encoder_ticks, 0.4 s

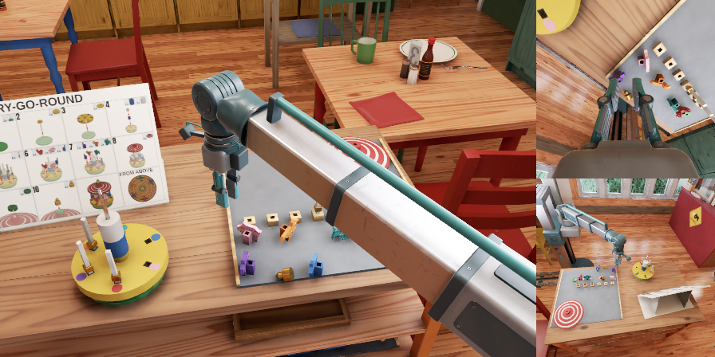R joints 56 99 163 166 0 -99 -12, 489 -644 1028, 0 0 -100, -69 -72 0, 21. Torso joints 643. Base. Camera 526 73 1649, -13 -77 -63, -98 18 -1
2682,3174,163,166,2049,921,1911,21,643,0,0,2048

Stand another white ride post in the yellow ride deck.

2782,3165,150,152,2044,933,1555,21,643,0,0,2048
